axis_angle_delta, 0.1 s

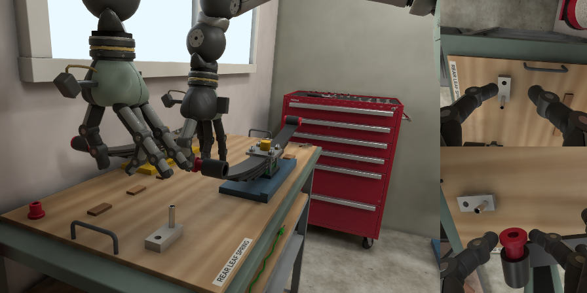R 522 74 144, -2 15 -99, -1 -99 -15, 34, tips 0 -27 145, 23 81 144, 0 25 147, -23 80 144. L 550 269 191, 0 1 -100, 100 1 0, 33, tips 0 26 145, 23 -102 129, 0 -25 146, -23 -101 131. Base. Camera 226 620 343, 40 -88 -26, -91 -42 5

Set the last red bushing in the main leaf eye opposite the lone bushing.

right position: 0.0 0.0 0.0; gripper: 4.5; thumb: 0.0 -0.5 0.0; index: 0.0 1.4 -0.9; middle: 0.0 0.5 0.0; ring: 0.0 1.6 -0.9
left position: 0.0 0.0 0.0; gripper: 3.3; thumb: 0.0 0.1 0.0; index: 0.0 0.0 0.0; middle: 0.0 0.0 0.0; ring: 0.0 -0.2 -0.2
base: 0.0 0.0 0.0
